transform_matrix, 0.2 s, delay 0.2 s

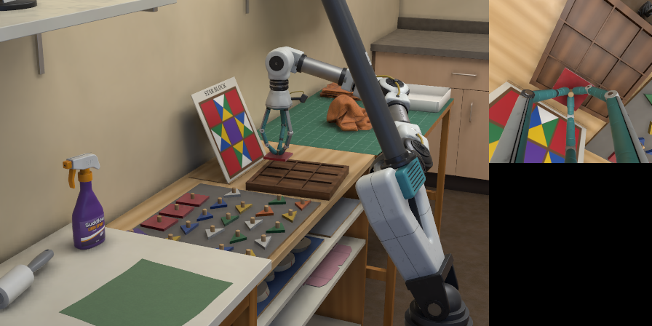R 623 -475 843, 0 1 -100, -8 100 1, 7, tips 0 -9 199, 8 6 199, -8 5 199. Base. Camera -256 1702 1590, 40 -86 -32, -91 -42 0
matrix: -0.997 -0.083 -0.005 0.623 -0.083 0.997 0.008 -0.475 0.004 0.008 -1.000 0.843; gripper: 0.007; thumb: 0.000 -0.009 0.199; index: 0.008 0.006 0.199; middle: -0.008 0.005 0.199
base: 0.000 0.000 0.000

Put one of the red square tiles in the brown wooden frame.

matrix: -0.996 -0.090 -0.001 0.627 -0.090 0.996 -0.001 -0.520 0.001 -0.001 -1.000 0.819; gripper: 0.000; thumb: 0.000 0.003 0.195; index: -0.007 -0.003 0.192; middle: 0.007 -0.004 0.192
